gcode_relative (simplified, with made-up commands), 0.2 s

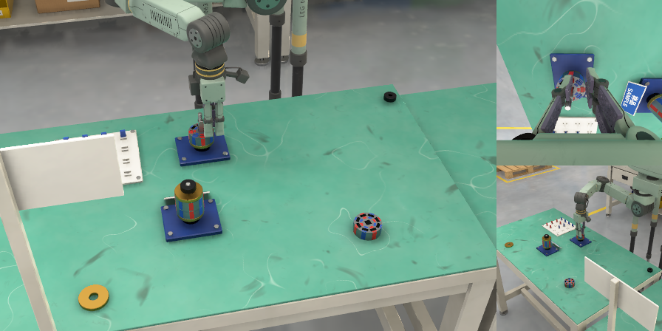R 577 -202 88, 0 0 -100, 100 -1 0, 23. Base. Camera 1831 -388 1088, -73 16 -67, 21 98 0

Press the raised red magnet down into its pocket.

G91 G1 X0.6 Y0.0 Z-7.7 A0.0 B0.0 C0.0 S23.1
